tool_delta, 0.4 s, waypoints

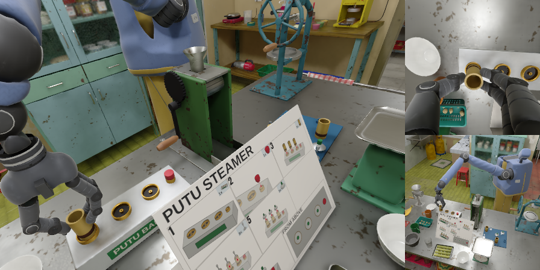R -321 387 260, -1 100 -1, 76 1 65, 27, tips 0 -25 176, 15 25 178, -15 25 178. Base. Camera 529, -6 59 80, 99 11 0

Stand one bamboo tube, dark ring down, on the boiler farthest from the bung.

R500500507500500500485t500508498i500493498m500493498 B500500500
